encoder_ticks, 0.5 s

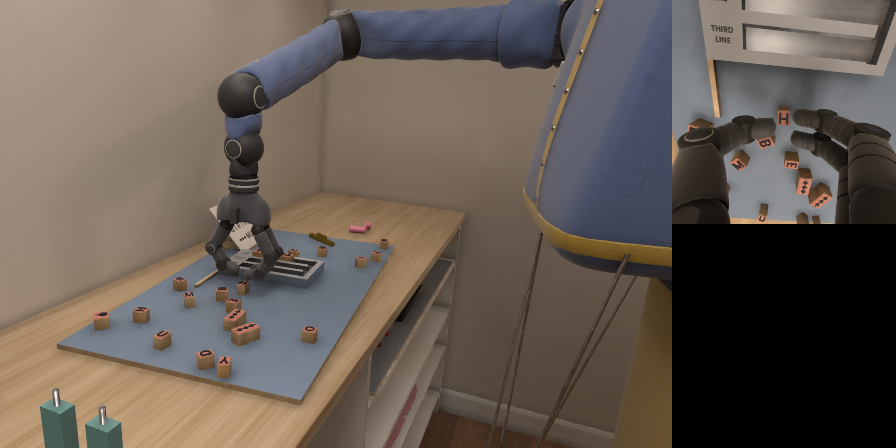R joints 92 25 -111 104 -70 -3 -10, 706 -57 52, 0 1 -100, -100 4 0, 18, tips 0 -21 159, 15 19 160, -15 19 160. Torso joints 802. Base. Camera 328 868 455, 19 -94 -28, -98 -21 5
3094,2335,785,3232,1255,2010,1939,18,0,-21,159,15,19,160,-15,19,160,802,0,0,2048

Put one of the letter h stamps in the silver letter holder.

3078,2333,780,3224,1265,1996,1934,18,0,-21,159,15,20,160,-15,20,160,802,0,0,2048
